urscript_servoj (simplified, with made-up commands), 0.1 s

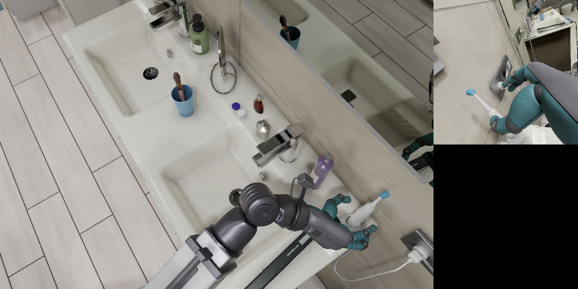R joints 43 115 11 130 70 -57, 395 -515 230, 53 -70 -47, -81 -58 -4, 60, tips 15 10 122, 24 85 123, 6 85 123, -8 31 78, -18 32 70. Torso joints 518. Camera 166 -280 985, 44 10 -89, 10 -99 -6
servoj([0.7474, 2.0039, 0.011, 2.2764, 1.2153, -0.9920])
rq_move(91)
set_thumb([0.015, 0.010, 0.122])
set_index([0.024, 0.085, 0.123])
set_middle([0.006, 0.085, 0.123])
set_ring([-0.008, 0.031, 0.078])
set_little([-0.018, 0.032, 0.070])
set_torso([0.518])

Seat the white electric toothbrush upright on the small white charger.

servoj([0.7419, 2.0555, 0.009, 2.2833, 1.2507, -1.0275])
rq_move(81)
set_thumb([0.015, 0.008, 0.122])
set_index([0.024, 0.086, 0.123])
set_middle([0.006, 0.087, 0.123])
set_ring([-0.008, 0.031, 0.077])
